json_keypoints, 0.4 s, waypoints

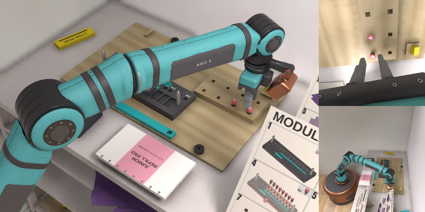R 853 -417 903, 0 1 -100, 100 4 0, 30. Camera -62 -721 1820, 59 39 -71, 55 -84 -1
{"arm": {"points": [853.7, -418.1, 1023.0, 828.4, -418.4, 903.1, 878.0, -416.3, 902.9]}}

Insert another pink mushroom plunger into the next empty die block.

{"arm": {"points": [854.2, -423.6, 1013.4, 829.1, -424.5, 893.5, 878.6, -422.3, 893.4]}}
